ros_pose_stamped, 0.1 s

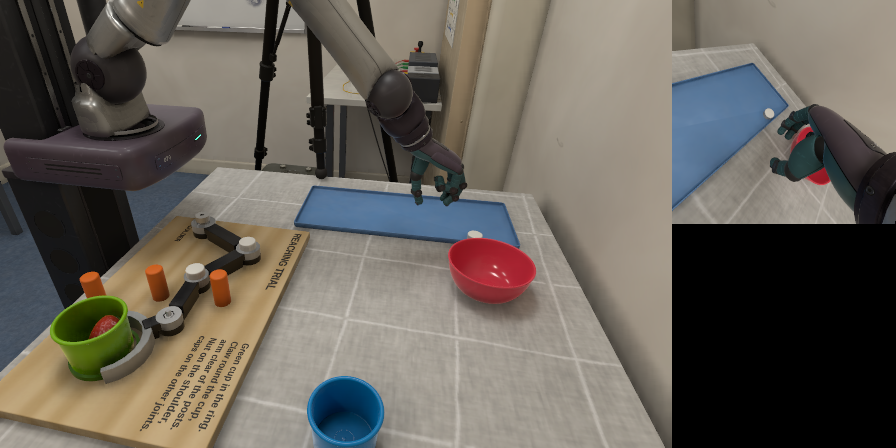R 647 71 128, -1 1 -100, 95 33 -1, 39, tips 15 20 124, 24 74 126, 7 74 125, -10 40 66, -21 39 60. Base. Camera 578 -665 498, -14 84 -52, 98 17 1
pose: {position: {x: 0.6470, y: 0.0711, z: 0.1282}, orientation: {x: -0.580, y: -0.814, z: 0.000, w: 0.007}}
gripper: {position: 0.0388}
thumb: {thumb_x: 0.0153, thumb_y: 0.0202, thumb_z: 0.1241}
index: {index_x: 0.0239, index_y: 0.0741, index_z: 0.1258}
middle: {middle_x: 0.0065, middle_y: 0.0740, middle_z: 0.1253}
ring: {ring_x: -0.0096, ring_y: 0.0401, ring_z: 0.0659}
little: {little_x: -0.0213, little_y: 0.0388, little_z: 0.0597}
base: {forward: 0.0000, left: 0.0000, turn_left: 0.000}

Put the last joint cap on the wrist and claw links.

pose: {position: {x: 0.7096, y: 0.1055, z: 0.1248}, orientation: {x: -0.624, y: -0.781, z: 0.003, w: 0.002}}
gripper: {position: 0.0390}
thumb: {thumb_x: 0.0152, thumb_y: 0.0201, thumb_z: 0.1247}
ring: {ring_x: -0.0097, ring_y: 0.0401, ring_z: 0.0660}
little: {little_x: -0.0209, little_y: 0.0391, little_z: 0.0598}
